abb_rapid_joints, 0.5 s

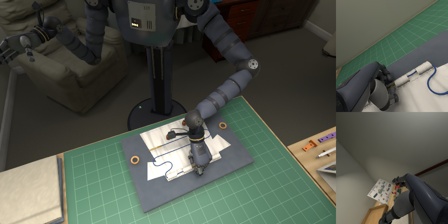R joints 8 16 20 142 11 -68 85, 510 -336 402, 89 41 -19, 43 -89 12, 96, tips 15 -12 123, 21 106 124, 4 106 125, -13 107 122, -28 104 102. L joints 43 54 -67 93 24 -65 91, 571 351 27, 6 -8 -99, -78 -62 0, 7, tips 17 -31 106, 18 -63 107, 6 -43 74, -10 -40 66, -22 -39 60. Torso joints 735. Base. Camera 906 328 817, -59 -16 -79, -26 97 0
T_ROB_R: MoveAbsJ [7.7,16.3,19.7,142.4,11.5,-67.9,85.3], vmax, fine, tool0;
T_ROB_R: g_MoveTo 96.0;
T_ROB_R: Set_thumb [14.9,-12.0,123.1];
T_ROB_R: Set_index [21.1,105.6,124.2];
T_ROB_R: Set_middle [3.9,106.3,125.3];
T_ROB_R: Set_ring [-12.5,106.7,121.6];
T_ROB_R: Set_little [-28.2,104.4,102.2];
T_ROB_L: MoveAbsJ [43.3,53.7,-67.0,92.9,24.5,-65.2,91.0], vmax, fine, tool0;
T_ROB_L: g_MoveTo 7.4;
T_ROB_L: Set_thumb [17.2,-30.9,106.2];
T_ROB_L: Set_index [17.8,-63.0,107.4];
T_ROB_L: Set_middle [6.3,-43.5,74.1];
T_ROB_L: Set_ring [-10.1,-40.5,65.9];
T_ROB_L: Set_little [-21.5,-38.9,59.6];
Set_torso [735.2];
Set_base [0.0,0.0,0.0];

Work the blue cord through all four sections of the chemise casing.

T_ROB_L: MoveAbsJ [42.9,53.1,-67.1,91.5,24.0,-64.2,91.0], vmax, fine, tool0;
T_ROB_L: g_MoveTo 4.3;
T_ROB_L: Set_thumb [17.2,-34.9,106.2];
T_ROB_L: Set_index [17.8,-59.0,107.4];
T_ROB_L: Set_middle [6.3,-43.6,74.3];
T_ROB_L: Set_ring [-10.0,-40.2,65.5];
T_ROB_L: Set_little [-21.2,-39.0,59.6];
